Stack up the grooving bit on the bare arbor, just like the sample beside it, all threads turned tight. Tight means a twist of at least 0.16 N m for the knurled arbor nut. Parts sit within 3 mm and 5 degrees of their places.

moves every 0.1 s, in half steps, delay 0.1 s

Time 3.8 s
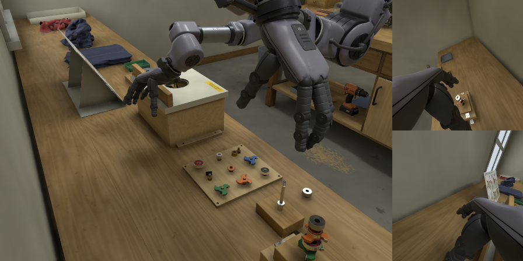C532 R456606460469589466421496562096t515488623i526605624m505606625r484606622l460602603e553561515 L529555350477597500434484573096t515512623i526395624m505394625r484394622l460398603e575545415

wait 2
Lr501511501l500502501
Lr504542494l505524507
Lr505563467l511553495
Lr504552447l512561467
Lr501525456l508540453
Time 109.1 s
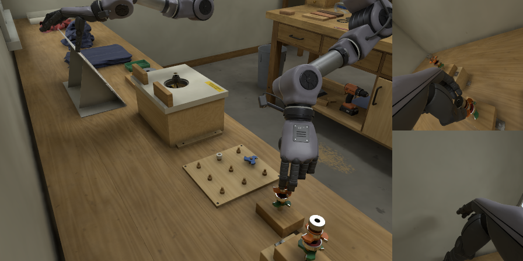C532 R390564499443580481418444509096t515488623i526605624m505606625r484606622l460602603e499555561 L550618390499600501496499600028t515475625i522432625m505432625r489460566l473462559e608554468

L499500498499384498500
L500500500501386497500
L498498501501388497500
L498498501501386497500
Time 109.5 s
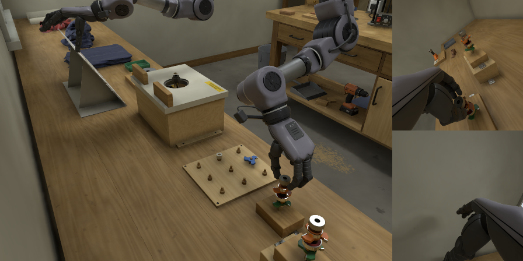C532 R390564499443580481418444509096t515488623i526605624m505606625r484606622l460602603e499555561 L550618390498600500423499564028t515475625i522432625m505432625r489460566l473462559e585557464

L500498500501398497500
L501498502501438497500
L501498502501478497500
hold
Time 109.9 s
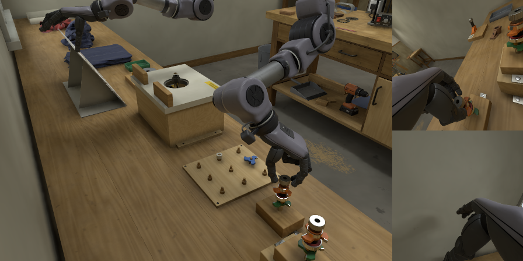C532 R390564499443580481418444509096t515488623i526605624m505606625r484606622l460602603e499555561 L550617390499600499401499510028t515475625i522432625m505432625r489460566l473462559e573555457

hold
L500500500500504500500t500497500i500502500m500502500
L500502500500506500500t500494500i500505500m500505500
L500502500500508500500
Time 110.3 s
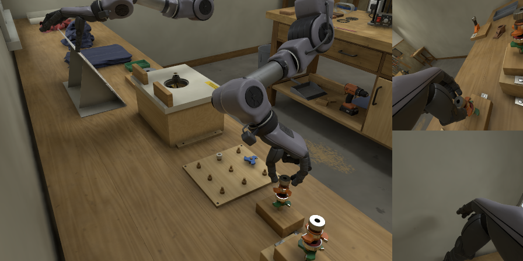C532 R390564499443580481418444509096t515488623i526605624m505606625r484606622l460602603e499555561 L550618390500600500401500511026t515474625i522433625m505433625r489460566l473462559e574555457

L500500500500508500500t500494500i500505500m500505500
L501500502500506500500t500498500i500501500m500501500
L500500500500514500500t501493498i500503499m500502499r500500499
L500500500500550500500t501487496i500505498m500505498r500500497l500500498
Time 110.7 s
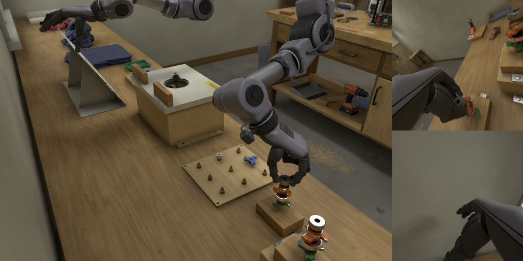C532 R390564499443580481418444509096t515488623i526605624m505606625r484606622l460602603e499555561 L550618390500600500401500517021t515472625i522436626m505436626r489460566l473462559e575555459

L500500500500586500500t501484495i499507498m500507497
L503500501500604500500r500500497l500500497
L502500499500612500500i499508498m500508497r500500497
L504500498500612500500m500507497l500500498
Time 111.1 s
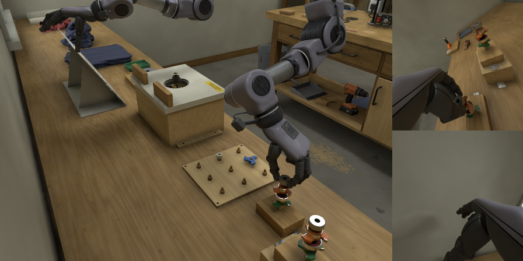C532 R390564499444580481418444509096t515488623i526605624m505606625r484606622l460602603e499555561 L550618390500600501431499573019t515470624i522437625m505436625r489460563l473462557e593558467

L504498498498612501500r500500497l500500498
L502498499498610501500
L504500498500612500500t501484495i500506498m500506498r500499497l500500498
L504500498501612502500
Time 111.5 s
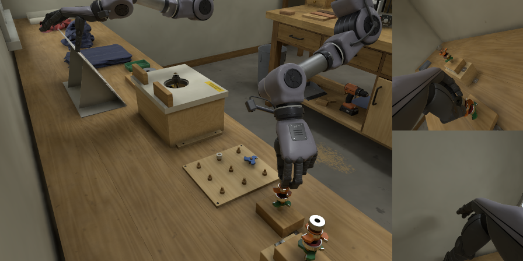C532 R390564499444580481418444509096t515488623i526605624m505606625r484606622l460602603e499555561 L550618390501600500508500600018t515471625i522437625m505437625r489460559l473462555e615550466

L504498498501608502500t500484495r500499498l500499498
L503498496499596503500
L503498496501584502500r500499498l500499498
L503498496501578502500
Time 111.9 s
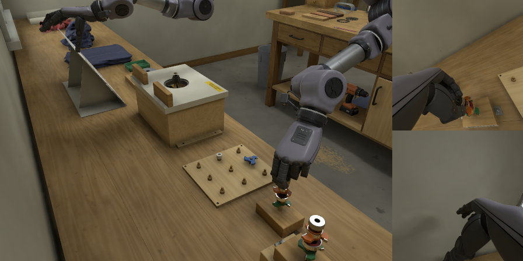C532 R390564499444580481418444509096t515488623i526605624m505606625r484606622l460602603e499555561 L550618391500600500574500567018t515470624i522437625m505437625r488458557l473461553e625537454

L502500495500574500500
L502500495500574500500r500499500l500499499
L502498495502574499500
L502498495502582499500
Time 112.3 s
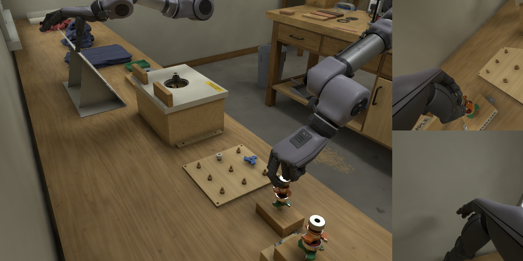C532 R390564499443580481418444509096t515488623i526605624m505606625r484606622l460602603e499555561 L550618391501600499598499518018t515470624i522436625m505437625r488457556l472461551e622530443

L500498496503590501500
L500498496503596501500
L498498496500606500500
L498498496500608500500
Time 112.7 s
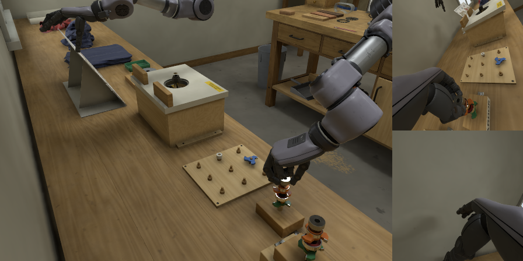C532 R390564499443580481418444509096t515488623i526605624m505606625r484606622l460602603e499555561 L550618390500600499588499452018t515469624i522436625m505436625r488457556l472460551e605535437

L498498496502610499500t499486496i499509498
L496496497504580498500
L496496500504536498500
L497496499501510497500
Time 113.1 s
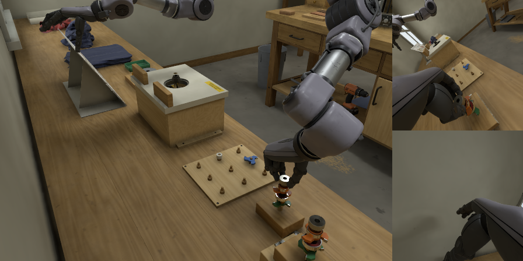C532 R390564499443580481418444509096t515488623i526605624m505606625r484606622l460602603e499555561 L550618390499600500540500408018t515470624i522436626m505436625r488457556l472460551e584538434

hold
Lt501486496i500507498
L496498497500498500500t500493499i500503499m500503499
L496498497500496500500t499500500i500499500m500499500
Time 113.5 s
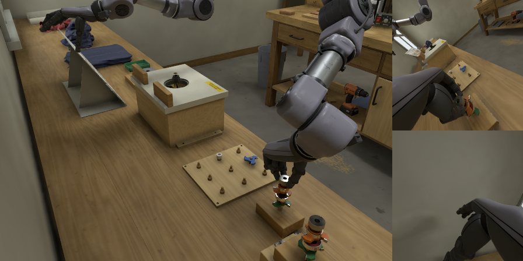C532 R391564499443580481418444509096t515488623i526605624m505606625r484606622l460602603e499555561 L550618390501600500538500408018t514470624i522437626m505436625r488457556l472460551e583538434

L497498499498492501500t500501500
L497500499498492501500m500499500
L499502498500466500500t500501500i500499500m500499500
L499500498500424500500t500501500m500498500
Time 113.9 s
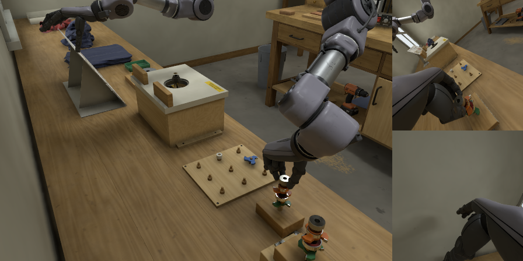C532 R390564499443580481418444509096t515488623i526605624m505606625r484606622l460602603e499555561 L550618390500600499545499411022t514472625i522435626m505435626r488457556l472460551e588538434

L504500500500398500500t500503500i500497500m500497500
L503500501501390502500
L500500500499392503500i500497500m500498500
L501500502499402503500i500499500r500501501l500500501
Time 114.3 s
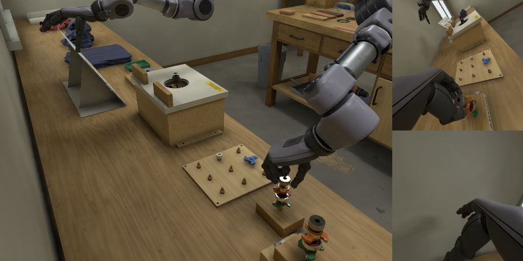C532 R390564499444580481418444509096t515488623i526605624m505606625r484606622l460602603e499555561 L550618390502600500593498464028t514474625i522431626m505432626r488457556l472460551e613532439

L501500502499410503500r500502505l500501504
L499500503499420503500t501500500i500501500r500501505l501502505
L499500503499426503500r500501505l501502506
L498500501498428501500r500501505l500501505
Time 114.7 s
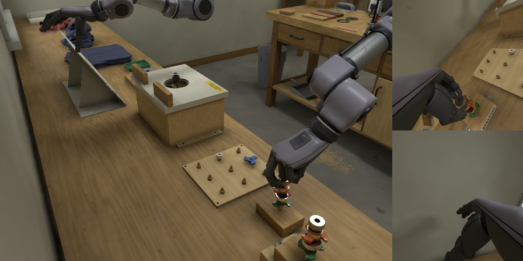C532 R390564499444580481418444509096t515488623i526605624m505606625r484606622l460602603e499555561 L550618390501600501596499526029t514475625i522431626m505431626r488458561l473462555e625532447

L498500501498424501500r500501504
L498500501498422501500r500501503l500500502
L500500500498416501500
L500500500497404499500r500500501
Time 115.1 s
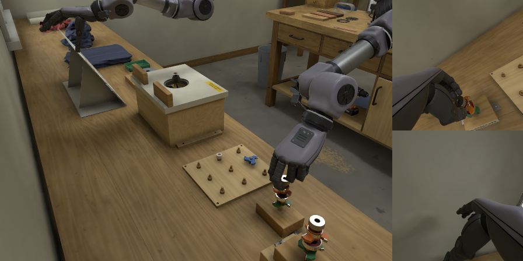C532 R390564499444580481418444509096t515488623i526605624m505606625r484606622l460602603e499555561 L550618390500600501567499574029t515475625i522431626m505431626r489460565l473462559e624541459

L500502500497394499500r500500501
L499502498497390499500
L499500498499386498500
L500498500499388498500
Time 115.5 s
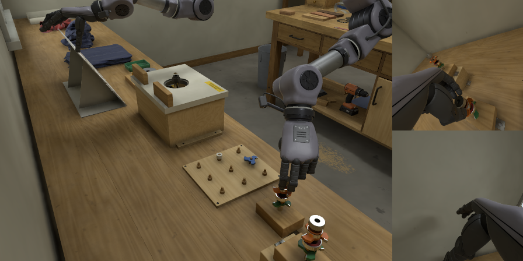C532 R390564499443580481418444509096t515488623i526605624m505606625r484606622l460602603e499555561 L550618390499600501496499600029t515475625i522431626m505431626r489460566l473462559e608554468

L500500500499384498500
L500500500501386497500
L500500500501388497500
L500500500501386497500
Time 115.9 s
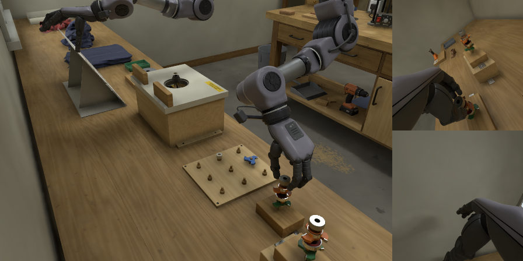C532 R390564499443580481418444509096t515488623i526605624m505606625r484606622l460602603e499555561 L550618390498600500423499564029t515475625i522431626m505431626r489460566l473462559e585557464

L498498501501398497500
L501498502501440497500
L501498502
hold
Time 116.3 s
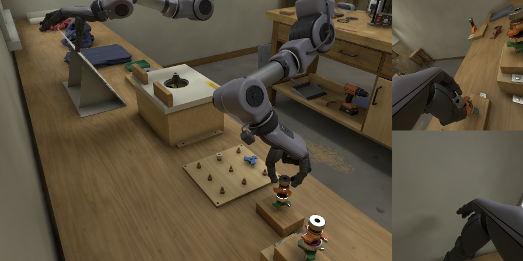C532 R390564499443580481418444509096t515488623i526605624m505606625r484606622l460602603e499555561 L550618390499600499401499510029t515475625i522431626m505431626r489460566l473462559e573555457

hold
L500500500502502499500t500497500i500504500m500503500
L502500499502506499500t500494500i499507500m500506500
L500500500500508500500i499507500
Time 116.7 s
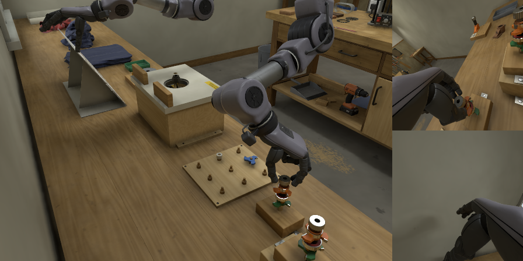C532 R390564499443580481418444509096t515488623i526605624m505606625r484606622l460602603e499555561 L550618390500600500401500511026t515474625i522433626m505433626r489460566l473462559e573555457

L500500500500508500500t500495500i499507500m500506500
L500500500500506500500t500497499i500504499m500502499
L500500500500514500500t501491497i500506498m500504498r500500498l500500499
L500502500500550500500t501485496i499508497m500505497r500500497l500500497
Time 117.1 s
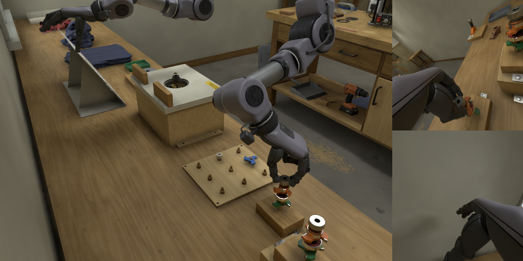C532 R390564499443580481418444509096t515488623i526605624m505606625r484606622l460602603e499555561 L550618390500600500401500517020t515472625i522437626m505437626r489460566l473462559e575555458

L500502500500586500500t501484495i499509497m500506497
L501500502498606501500t501484495m500507497r500500497
L500500500498604501500r500500497l500500498
L502500499500580500500i499509497l500500498
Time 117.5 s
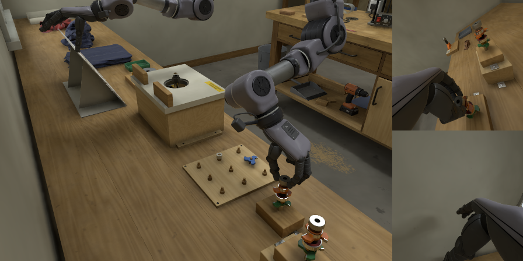C532 R390564499444580481418444509096t515488623i526605624m505606625r484606622l460602603e499555561 L550618390500600500431500572018t515471624i522437626m505437625r489460562l473463556e592558467

L502498499500552500500r500500497l500500498
L502498499500540500500m500506498l500499498
L502500499498538501500
L502500499499538503500t501485496r500499497l500499498
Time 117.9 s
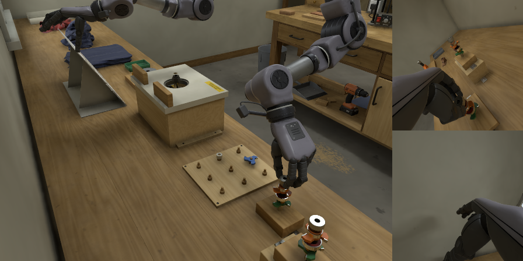C532 R390564499444580481418444509096t515488623i526605624m505606625r484606622l460602603e499555561 L550618390501600500465500594018t515471624i522438626m505437625r489460559l473462554e602556469

L502500499501542502500
L504500498500566500500
L504500498500594500500r500499499l500499499
L504500498501610502500
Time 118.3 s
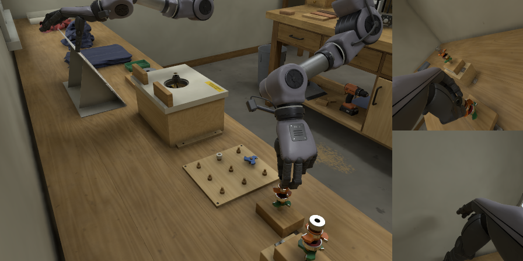C532 R390564499443580481418444509096t515488623i526605624m505606625r484606622l460602603e499555561 L550618390500600500507500600018t515471624i522438626m505437625r488459557l473461552e615550466

L504500498501610502500
L504498498501598502500
L503498496500582500500
L503500496500578500500
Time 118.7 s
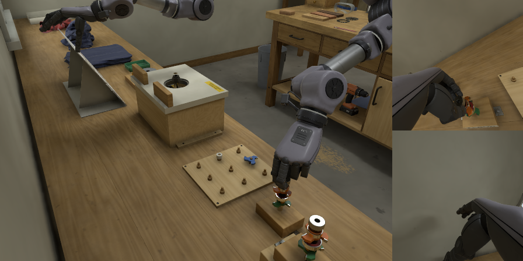C532 R390564499444580481418444509096t515488623i526605624m505606625r484606622l460602603e499555561 L550618390500600500574500567018t515471624i522438626m505438625r488458556l472460552e625538455

L503500496502574499500
L503500496502570499500
L503500496502574499500
L503498496503582501500
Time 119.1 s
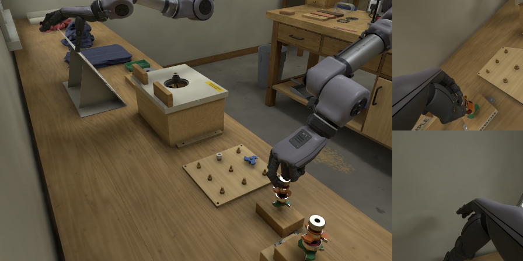C532 R390564499443580481418444509096t515488623i526605624m505606625r484606622l460602603e499555561 L550618391501600499598499518018t515471624i522437626m505438625r488458556l472460552e622530443

L502498495503588501500
L500498496503596501500
L500498496502606499500
L500498496502610499500
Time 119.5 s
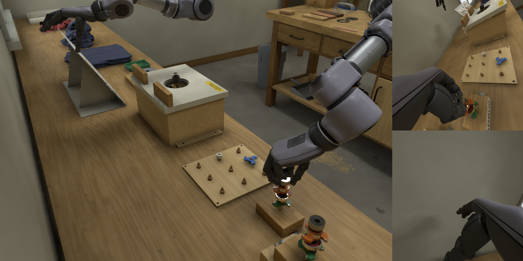C532 R390564499443580481418444509096t515488623i526605624m505606625r484606622l460602603e499555561 L550618390500600499587499451018t516470624i522437626m505437625r488458556l472460552e605535437

L500498496502608499500
L499498498502580499500
L497496499501536497500
L497498499501510497500
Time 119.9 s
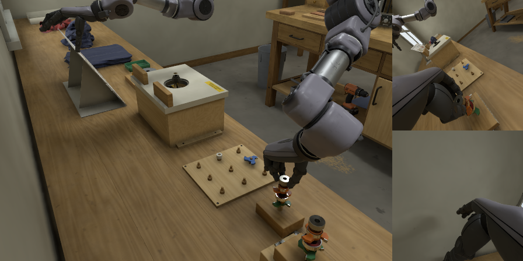C532 R390564499443580481418444509096t515488623i526605624m505606625r484606622l460602603e499555561 L550618390499600500540500408018t516470624i522436626m505437625r488458556l472460552e584538434

hold
hold
Lt499487496r500499500l500499499
L497498499500496500500t500494499i500505499m500503499
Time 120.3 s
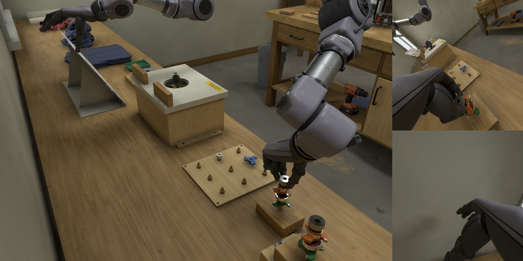C532 R390564499443580481418444509096t515488623i526605624m505606625r484606622l460602603e499555561 L550618390500600500538500407018t516470624i522436626m505437625r488458556l472460552e583538434

L497498499500492500500t501500500i500499500m500500501r500501500l500501500
L499500498500492500500t501500500m500499500r500501500l500501501
L499500498500486500500t500500499i500499500
L499502498500450500500t500501500i500499500m500499500
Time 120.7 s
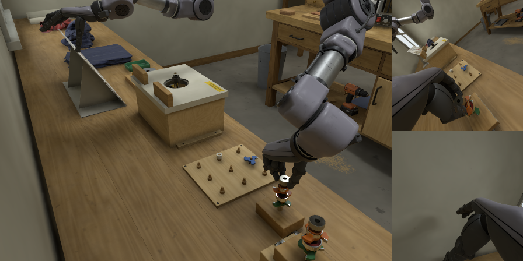C532 R390564499443580481418444509096t515488623i526605624m505606625r484606622l460602603e499555561 L550618390500600500543500410021t516471625i522435626m505436626r488458556l472461552e585538434

L502500499500410500500t499501500i500499500m500498500
L504500500500392500500t500504500i500497500m500496500
L501500502499390503500t500503500i500497500
L498500501499396503500t500502500i500497499
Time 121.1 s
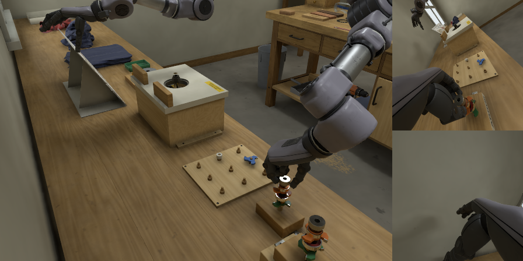C532 R391564499444580481417444509096t515488623i526605624m505606625r484606622l460602603e499555561 L550618390502600500588498453026t516474624i522432626m505433626r488458556l472461552e610534438

L501500502501406502500r500500502l500500501
L501500502499414503500i500500499r500501505l500501504
L499500503498422501500i500501500r500501505l500502505
L499500503499426503500r500501506l500501505
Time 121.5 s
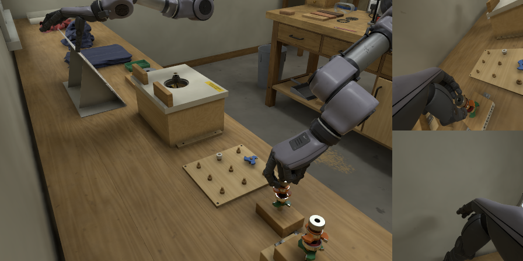C532 R390564499444580481418444509096t515488623i526605624m505606625r484606622l460602603e499555561 L550618390501600501598498519029t516475625i523430625m505432626r488459559l473461554e624531445

L498498501499426503500t499500500i500501500r500501505l500501504
L498498501498424501500i500501500
L498500501497422499500r500500502
L500502500497414499500r500500501
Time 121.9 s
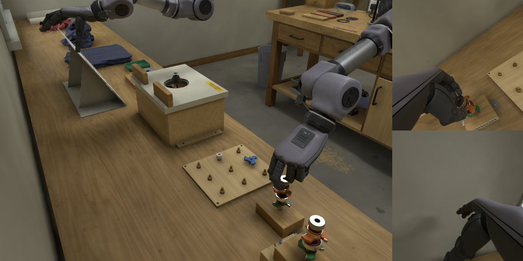C532 R390564499444580481418444509096t515488623i526605624m505606625r484606622l460602603e499555561 L550618390500600502573499568029t515475624i522431625m505432626r489460565l473463559e624540457

L499502498497402499500
L499500498497392499500
L500500500497388499500
L500500500499388498500
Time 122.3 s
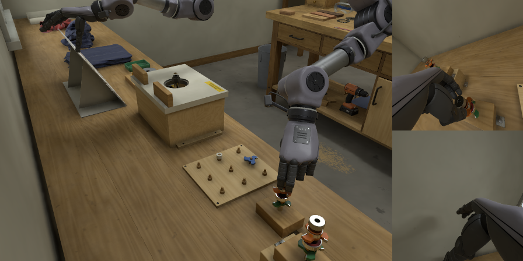C532 R390564499443580481418444509096t515488623i526605624m505606625r484606622l460602603e499555561 L550618390499600501507499600028t515475624i522431625m505432626r489460566l473463559e611552467

L497500499499388498500
L497500499499388498500
L500500500501388497500
L500498500501388497500
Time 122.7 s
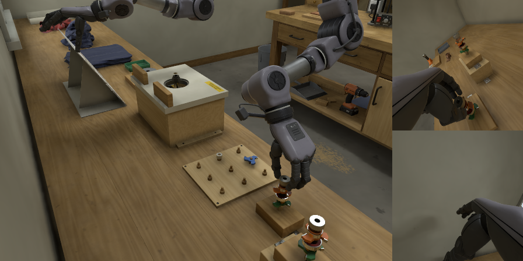C532 R390564499443580481418444509096t515488623i526605624m505606625r484606622l460602603e499555561 L550618390498600500431499572028t515475624i522432625m505432626r489460566l473463559e588558465

L500498500501390497500
L501498502503414496500
L501498502503456496500
L501500502501488497500
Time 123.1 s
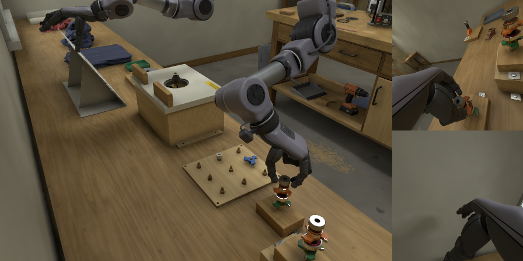C532 R390564499443580481418444509096t515488623i526605624m505606625r484606622l460602603e499555561 L550618390499600500401499512028t515475624i522432625m505432626r489460566l473463559e573555457

hold
hold
L500498500500502500500t500496500i500504500m500504500
L500500500500506500500t500495500i499506500m500506500
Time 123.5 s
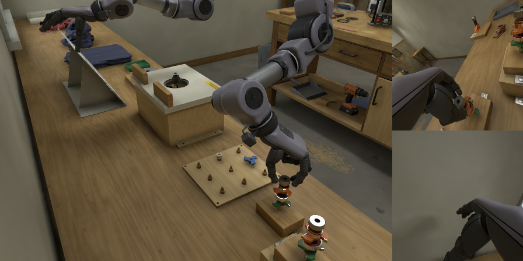C532 R390564499443580481418444509096t515488623i526605624m505606625r484606622l460602603e499555561 L550618390500600500401500510028t515475624i522432625m505432626r489460566l473463559e573555457

L500500500500508500500t500495500
L500500500500508500500t500499500i499506500m500506500
L500500500500508500500t500497499i500502499m500502499
L500500500500514500500t501491498i500504499m500504498r500500499l500500499
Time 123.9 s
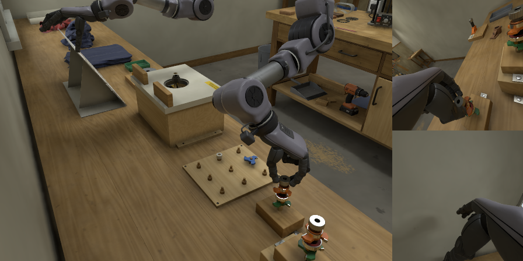C532 R390564499443580481418444509096t515488623i526605624m505606625r484606622l460602603e499555561 L550618390500600500401500516021t515473625i522437626m505437626r489460566l473463559e574555458

L498502501500548500500t501485496i500506498m500505497r500500497l500500497
L500502500500586500500t501484496m500507497
L502500499500604500500i499508498m500508497r500500497
L502500499500610500500r500500497l500500498
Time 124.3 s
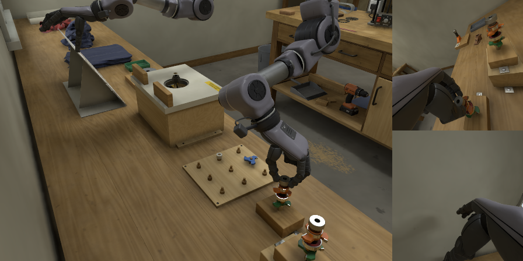C532 R390564499443580481418444509096t515488623i526605624m505606625r484606622l460602603e499555561 L550618390500600500418500557019t515471624i522437626m505437625r489460563l473463556e587558465

L502500499500610500500l500500498
L502500499498610501500r500500497l500500498
L502500499499612503500r500499497l500499498
L502500499501612502500
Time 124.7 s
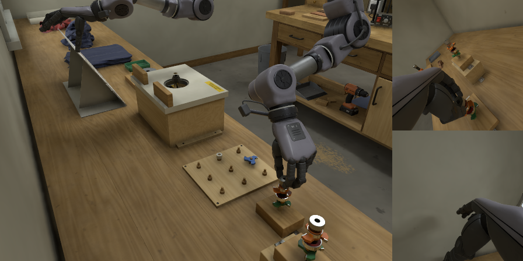C532 R390564499444580481418444509096t515488623i526605624m505606625r484606622l460602603e499555561 L550618390501600500486500599018t515471625i522438626m505438625r489460560l473463554e610553468

L502500499501614502500
L502500499501610502500r500499498l500499498
L504500498501596502500
L504500498501584502500
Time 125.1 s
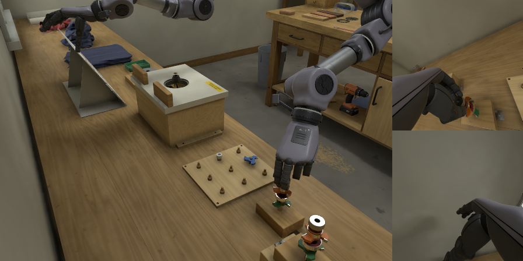C532 R390564499444580481418444509096t515488623i526605624m505606625r484606622l460602603e499555561 L550618390501600500563499578018t515471625i522438626m505438625r488459557l473461552e624540457

L503500496501578502500r500499499l500499499
L503500496500574500500
L503500496500572500500
L503500496502572499500
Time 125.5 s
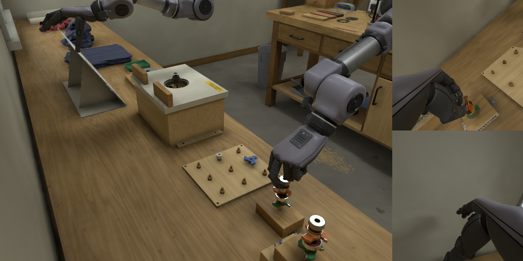C532 R390564499443580481418444509096t515488623i526605624m505606625r484606622l460602603e499555561 L550618390501600499595499531018t516471625i522437626m505438625r488458556l472460551e624531446

L503500496502582499500
L503500496503590501500
L500498496503598501500t499485495i499508497
L500498496502606499500
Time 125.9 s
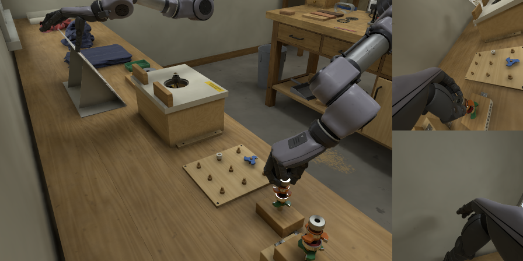C532 R390564499443580481418444509096t515488623i526605624m505606625r484606622l460602603e499555561 L550618390501600499595499469018t516470624i522436626m505437625r488458556l472460551e611533438

L500500496500610500500
L500498496502608499500
L499496498502580499500
L497498499501540497500t498488496i499511497
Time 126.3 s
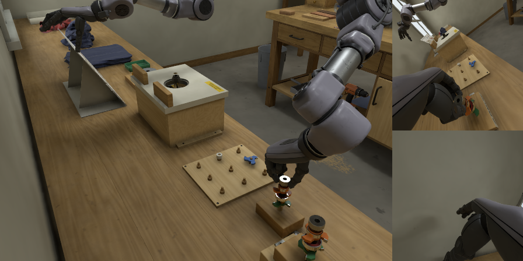C532 R390564499443580481418444509096t515488623i526605624m505606625r484606622l460602603e499555561 L550618390499600499547500412019t516470624i522435626m505437625r488458556l472460551e585538434

L500498500
hold
Li499510497m500506498
L502498499502498499500t500494499i500505499m500503499
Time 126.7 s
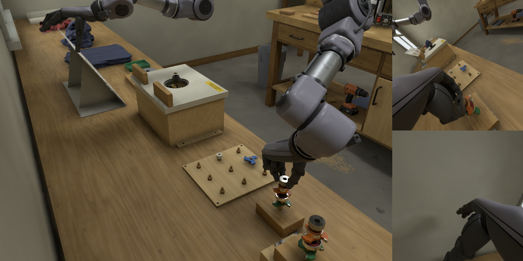C532 R390564499443580481418444509096t515488623i526605624m505606625r484606622l460602603e499555561 L550618390500600499538499408018t515470624i522436626m505438625r488458556l472460551e583538434

L502498499502496499500t501500500i500499500m500499500
L500500500500494500500
L502500499500492500500t500501500i500499500m500499500
L502500499500478500500i500499500m500499500
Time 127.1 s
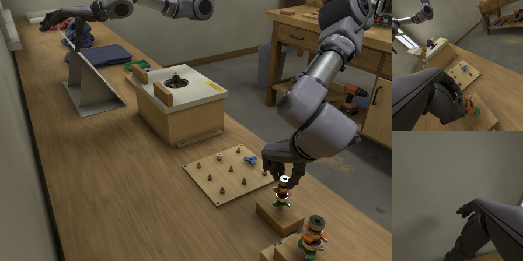C532 R390564499443580481418444509096t515488623i526605624m505606625r484606622l460602603e499555561 L550618390500600500542500409022t516472624i522434626m505436626r488458556l472460551e584538434

L500500500500456500500t499502500i500499500m500499500
L502500499500428500500t500503500i500497500m500497500
L502500499498404501500
L501500502498392501500t500501500m500497500r500501502l500501501
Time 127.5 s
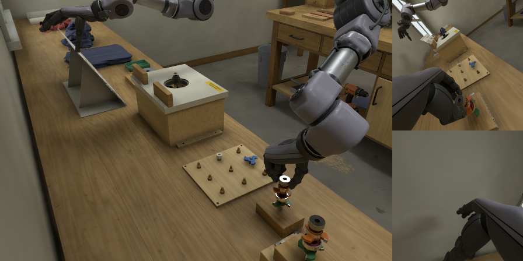C532 R390564499444580481418444509096t515488623i526605624m505606625r484606622l460602603e499555561 L550618390501600500574499433026t515474624i522432626m505434626r488458556l472460551e602536436

L501500502501392502500l500501502
L499500503500402504500r500501505l500501504
L499500503499412503500i500501499r500501505l500501505
L499500503499420503500r500501506l500501505
